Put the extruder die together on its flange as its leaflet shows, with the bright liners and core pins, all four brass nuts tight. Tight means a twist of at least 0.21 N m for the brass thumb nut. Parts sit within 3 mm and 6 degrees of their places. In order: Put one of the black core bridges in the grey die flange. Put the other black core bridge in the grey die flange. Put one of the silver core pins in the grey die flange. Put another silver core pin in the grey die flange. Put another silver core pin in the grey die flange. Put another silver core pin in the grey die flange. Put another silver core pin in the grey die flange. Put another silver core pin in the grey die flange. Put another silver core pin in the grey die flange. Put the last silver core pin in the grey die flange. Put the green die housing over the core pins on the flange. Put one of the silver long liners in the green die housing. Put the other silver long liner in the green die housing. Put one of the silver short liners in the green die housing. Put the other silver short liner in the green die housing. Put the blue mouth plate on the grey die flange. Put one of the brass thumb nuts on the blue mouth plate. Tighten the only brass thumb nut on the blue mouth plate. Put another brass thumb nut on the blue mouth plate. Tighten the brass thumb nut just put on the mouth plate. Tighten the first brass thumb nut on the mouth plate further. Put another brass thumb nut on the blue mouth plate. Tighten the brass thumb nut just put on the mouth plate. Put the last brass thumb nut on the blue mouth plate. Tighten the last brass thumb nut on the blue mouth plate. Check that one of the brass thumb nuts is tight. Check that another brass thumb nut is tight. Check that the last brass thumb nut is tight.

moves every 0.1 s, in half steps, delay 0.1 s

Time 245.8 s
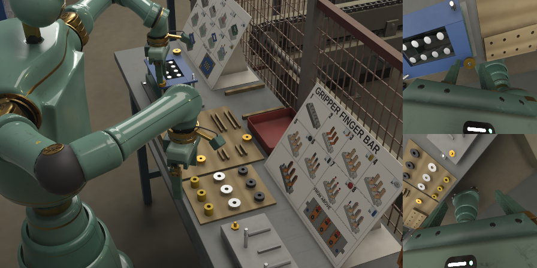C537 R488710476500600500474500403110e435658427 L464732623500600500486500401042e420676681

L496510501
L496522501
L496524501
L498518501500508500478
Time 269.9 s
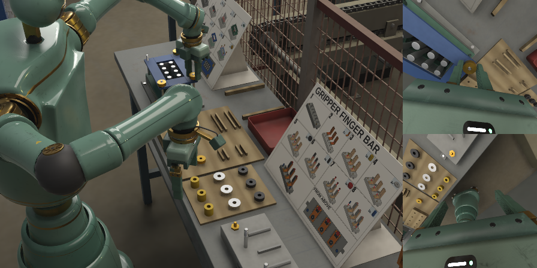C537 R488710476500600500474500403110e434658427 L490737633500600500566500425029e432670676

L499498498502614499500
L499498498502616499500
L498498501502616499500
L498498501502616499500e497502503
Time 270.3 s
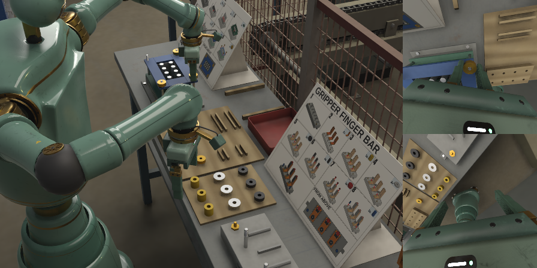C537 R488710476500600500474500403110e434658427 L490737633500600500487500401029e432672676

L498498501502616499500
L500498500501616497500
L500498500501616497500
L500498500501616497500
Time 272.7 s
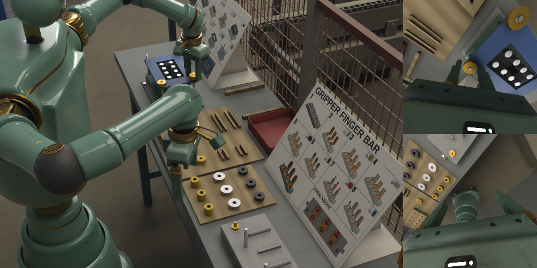C537 R488710476500600500474500403110e434658427 L490738633500600500421500561037e432676677

L500500500499384503500e502490499
L500500500499384503500
L500498500500384500500
L498500501500384500500
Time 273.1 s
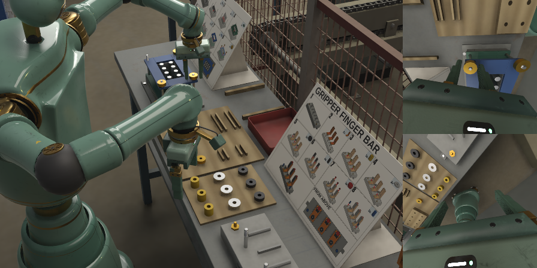C537 R488710476500600500474500403110e434658427 L490737633500600500402500481037e432674676

L497500499498384501500e502488499
L498498501498386501500
L500498500498384501500
L498500501498384501500
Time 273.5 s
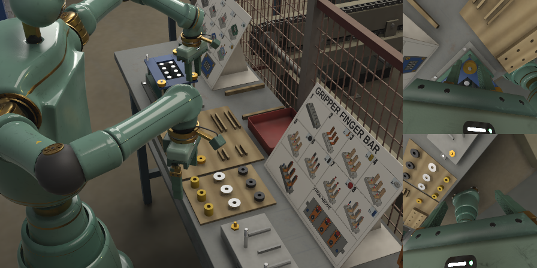C537 R488710476500600500474500403110e434658427 L490737633500600500450500414037e432672676

L500498500498386501500
L499498498499386503500
L499500498499384503500e506488498
L498500501500384500500
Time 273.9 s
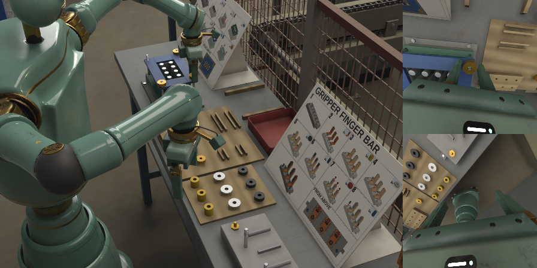C537 R488710476500600500474500403110e434658427 L490737633500600500531500405037e432672676

L498498501500392500500
L498498501500432500500
L500498500500474500500
hold
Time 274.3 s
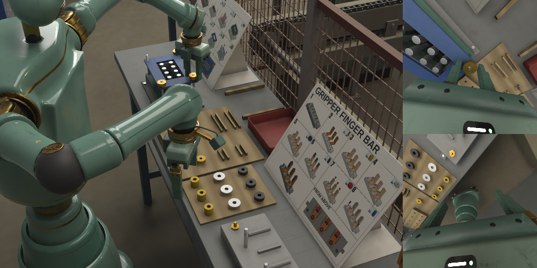C537 R488710476500600500474500403110e434658427 L490737633500600500581500441037e432670676

hold
L499500498500548500483
L499500498500594500500
L500500500499614498500e499506503
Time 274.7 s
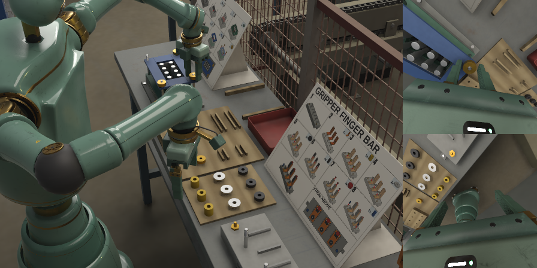C537 R488710476500600500474500403110e434658427 L489738633499600500566501424027e433670676

L500498500499616498500
L500498500501614497500
L500498500501616497500
L500498500501616497504
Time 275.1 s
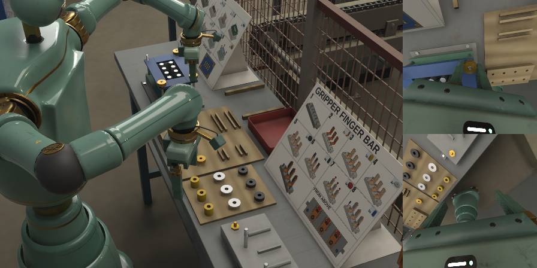C537 R488710476500600500474500403110e434658427 L489738633500600500498500400027e432672676

L502498499502614499500
L502498499502616499500e504502499
L502498499501616497500
L500498500501614497500
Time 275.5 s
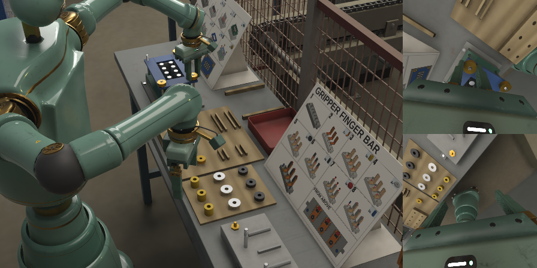C537 R488710476500600500474500403110e434658427 L489738633499600500417499444027e432673676

L500498500501616497500
L500498500501616497500
L500498500501616497500e502498499
L499498498501616497500
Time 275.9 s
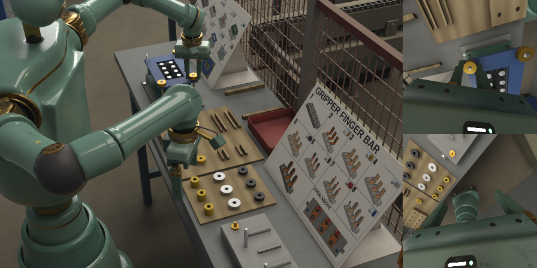C537 R488710476500600500474500403110e434658427 L490738633499600500401499515027e432675677

L499498498501616497500
L500498500501616497500
L500498500501616497500
L500498500501614497500
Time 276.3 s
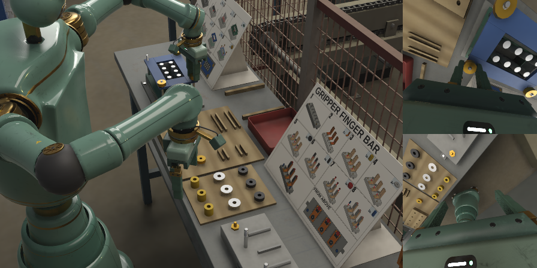C537 R488710476500600500474500403110e434658427 L490738633499600500455499589027e432676676

L500498500499616498500
L500498500499618498500
L500498500499600498515
L500498500499522498510e498496501
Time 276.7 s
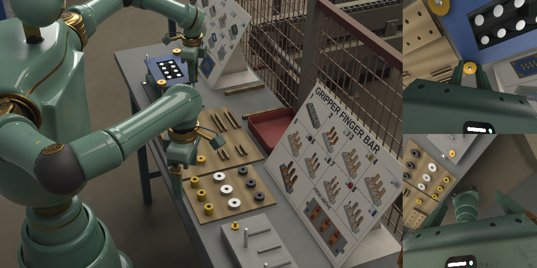C537 R488710476500600500474500403110e434658427 L490738633499600500536500593027e432678677

L498500501499436498500
L497500499500392500500
L498500501498382501500
L500498500498384501500
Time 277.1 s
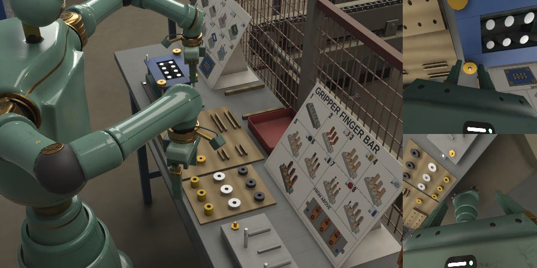C537 R488710476500600500474500403110e434658427 L490738633500600500493500600037e432677677

L500498500498384501500e502490499
L500500500500386500500
L500500500500386500500
L497500499498386501500
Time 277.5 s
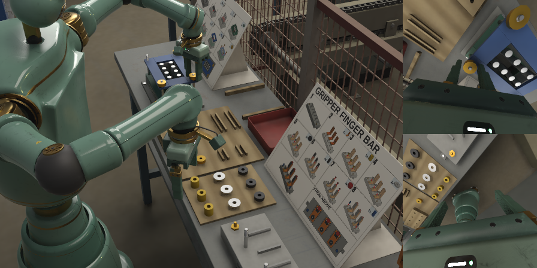C537 R488710476500600500474500403110e435658427 L490738633500600500421500561037e432676677

L497498499498386501500
L498498501499384503500e502488499
L500498500499384503500
L500498500498384501500
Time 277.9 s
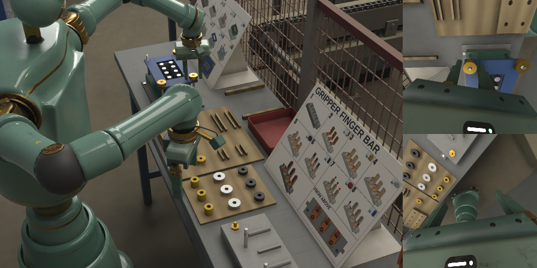C537 R488710476500600500474500403110e434658427 L490738633500600500402500481037e432674677

L498500501500384500500
L498500501500384500500
L499500498498386501500
L499498498498386501500e504488499
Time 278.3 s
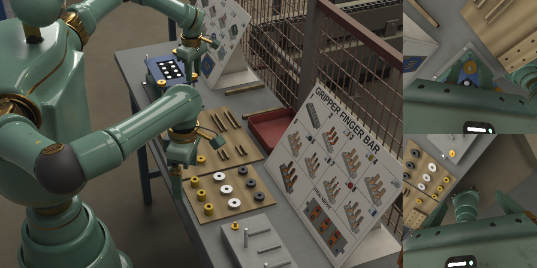C537 R488710476500600500474500403110e434658427 L490738633500600500450501414037e432673676

L500498500498384501500
L500498500498386501500
L498500501498386501500
L498500501498384501500
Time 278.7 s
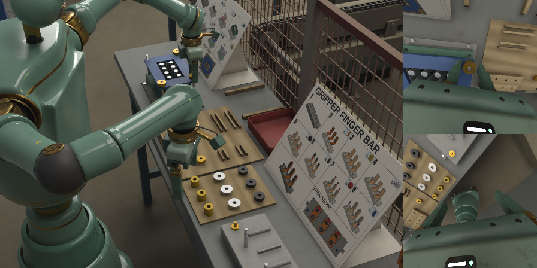C537 R488710476500600500474500403110e434658427 L490738633500600500531500405037e432671676

Re500502500 L498500501498392501500e501486497
L498498501500432500500
L500498500500474500500
hold
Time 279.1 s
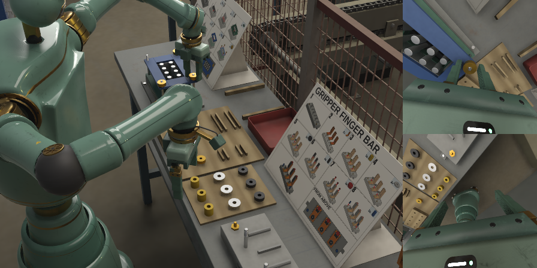C537 R488710476500600500474500403110e435659427 L490738633500600500581500441037e432669676

hold
L499498498500548500483
L497498499502594499500
L498500501502616499500
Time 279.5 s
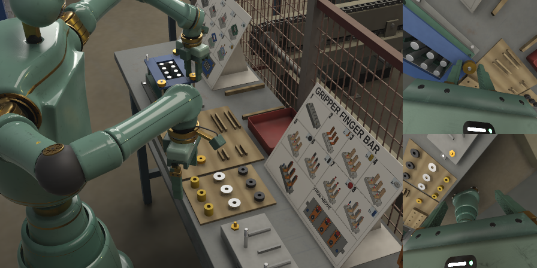C537 R488710476500600500474500403110e435659427 L490738633500600500565500424029e432670676

L500500500502616499500
L500500500502616499500
L500500500502616499500
L500500500502616499500
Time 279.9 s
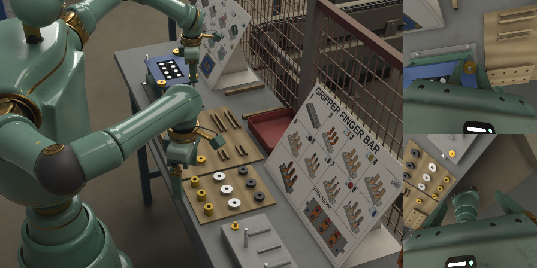C537 R488710476500600500474500403110e435659427 L490738633500600500487500401029e432672676

L500500500502616499500e502504499
L500500500501614497500
L500500500501616497500
L500500500501616497500
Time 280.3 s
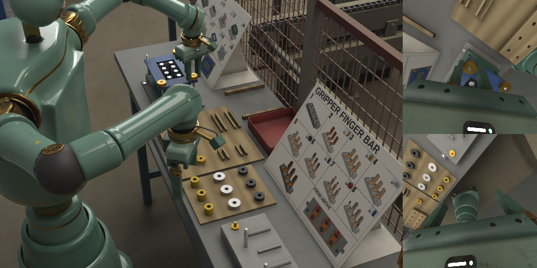C537 R488710476500600500474500403110e435658427 L490738633500600499417499445029e432673676

L500500500501614497500
L500500500503616497500e502502499
L500500500503618497500
L500500500501616497500
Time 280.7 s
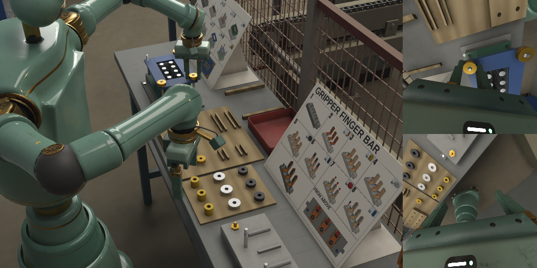C537 R488710476500600500474500403110e435659427 L490738633499600500403499526029e432675676

L500500500499616498500
L500500500499616498500
L500500500499614498500
L500500500499616498500e500500500
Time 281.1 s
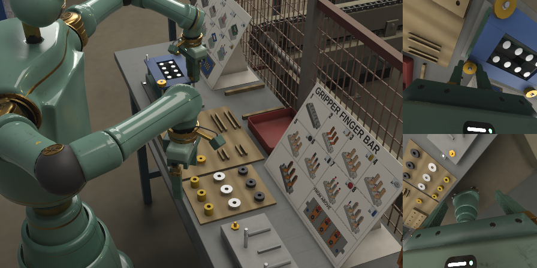C537 R488710476500600500474500403110e435659427 L489738633499600500456499590029e432676677

L500500500499616498500
L500500500501616497500
L500500500501598497514
L500500500499522498508
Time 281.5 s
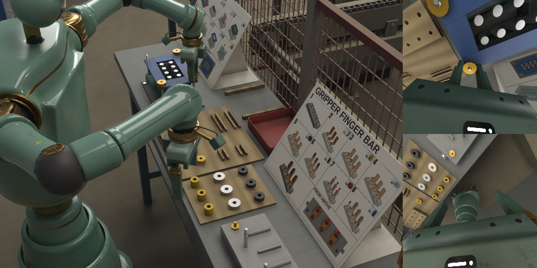C537 R488710476500600500474500403110e435659427 L489738633500600500538500593029e432677677

L500500500500436500500
L500498500500392500500
L500498500498384501500
L498500501498382501500e500488500
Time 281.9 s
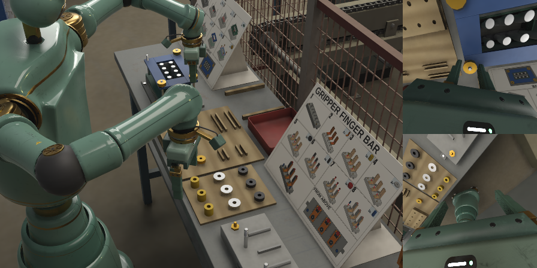C537 R488710476500600500474500403110e435659427 L490738633500600500495500600037e432677677

L498500501498384501500
L500498500500384500500
L500498500501384502500
L499498498498384501500
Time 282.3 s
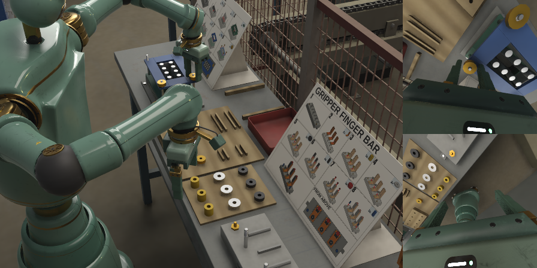C537 R488710476500600500474500403110e435659427 L490738633500600500421500561037e432676677

L499500498498386501500
L498500501498384501500e500488500
L498500501498382501500
L500498500500384500500
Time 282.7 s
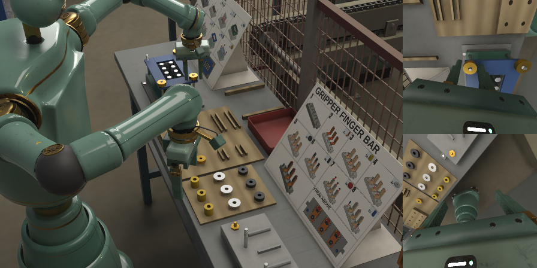C537 R488710476500600500474500403110e435659427 L490738633500600500402500481037e432674677

L500498500501386502500
L500498500499384503500
L498500501498386501500
L497500499498386501500
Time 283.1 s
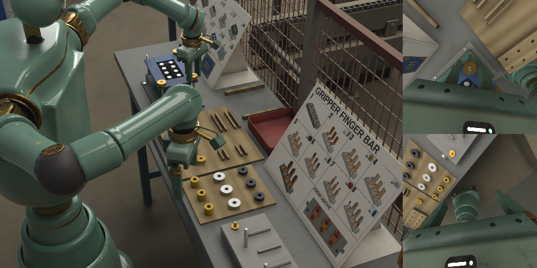C537 R488710476500600500474500403110e435659427 L490738633500600500449500414037e432673676

L497500499498384501500e502488499
L500498500498386501500
L500498500500384500500
L498500501500384500500
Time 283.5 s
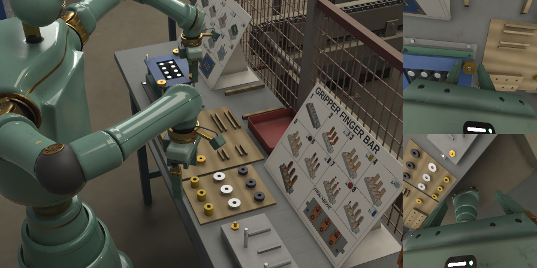C537 R488710476500600500474500403110e435658427 L490738633500600500531500405037e432671676

L498500501498392501500
L500498500498432501500
hold
L499500498500496500500
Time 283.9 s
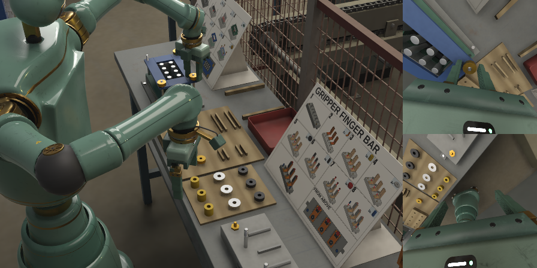C537 R488710476500600500474500403110e435658427 L490738633500600500581500441037e432670676

L497500499
hold
hold
hold
L500500500500550500483
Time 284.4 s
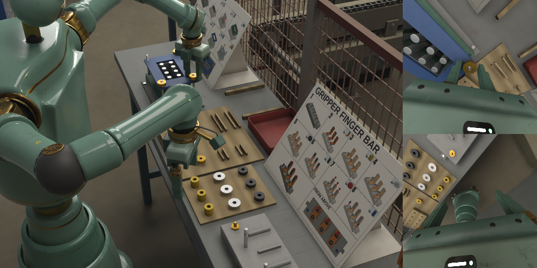C537 R488710476500600500474500403110e435658427 L490738633500600500581500441037e432670676

L500500500502598499500e501502502
L500500500501620497500
L500500500502622499500
L500500500500620500500
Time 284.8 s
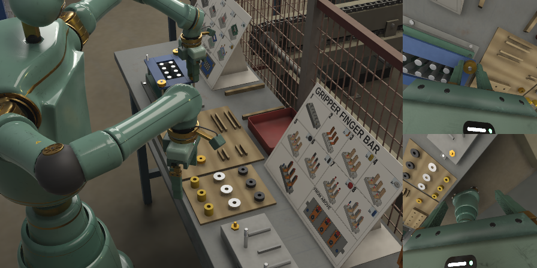C537 R488710476500600500474500403110e435658427 L489738633500600500537500407028e432671676

L500500500500622500500
L500500500501622497500e502504499
L500498500501620497500
L500498500502620499500
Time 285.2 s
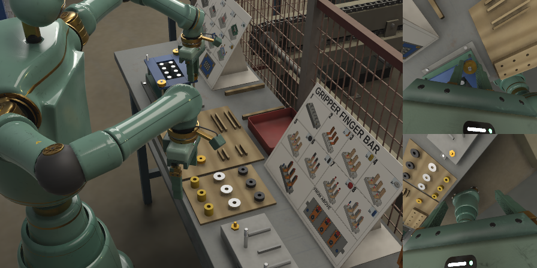C537 R488710476500600500474500403110e435658427 L490738633500600500451500413028e432673676

L500500500502620499500
L500500500502622499500
L500500500502622499504
L500500500501620497500e500502500
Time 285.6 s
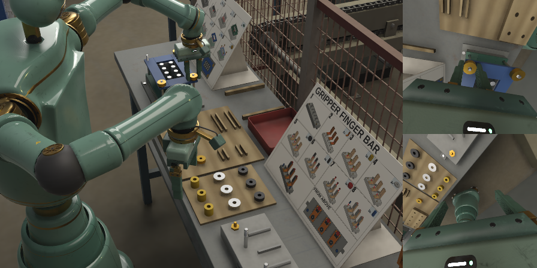C537 R488710476500600500474500403110e435658427 L490738633500600500404500471027e432675676

L500500500501614497500
L500500500501594497500
L500498500501568497500
L500498500501554497500
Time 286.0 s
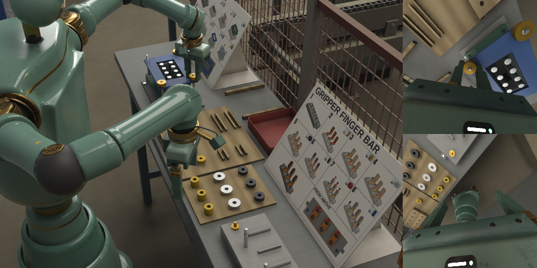C537 R488710476500600500474500403110e435658427 L489738633499600500419499558027e432675676

L500498500501550497500
L500498500499550498500
L500498500499550498500
L500498500499538498500
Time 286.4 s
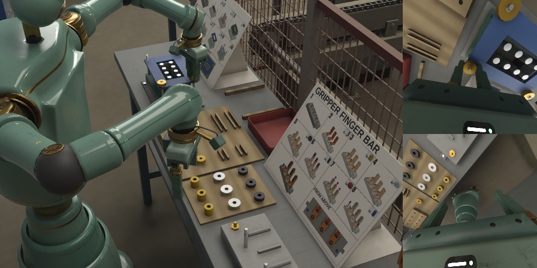C537 R488710476500600500474500403110e435658427 L489738633500600500446500584027e432676677

L500500500500482500500
hold
hold
hold
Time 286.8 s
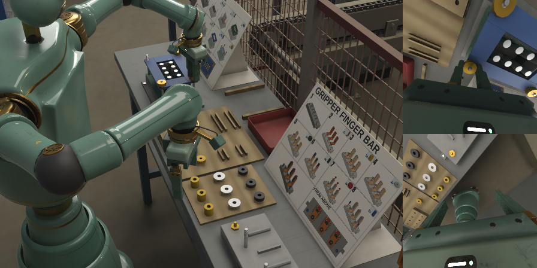C537 R488710476500600500474500403110e435658427 L490738633500600500448500585027e432677677

hold
L497498499500520500500
L497498499500544500500
L497498499500558500500
L500498500500560500500
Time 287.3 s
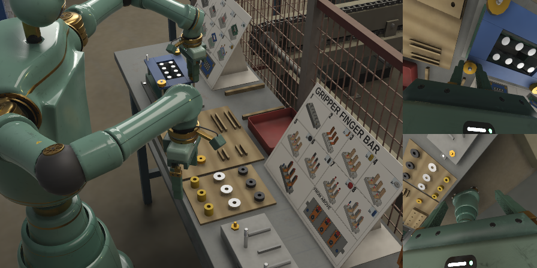C537 R488710476500600500474500403110e435658427 L489738633500600500460499592028e432677677

L500500500500560500490
L500500500500558500500
L498500501499558498500
L498500501500554500515
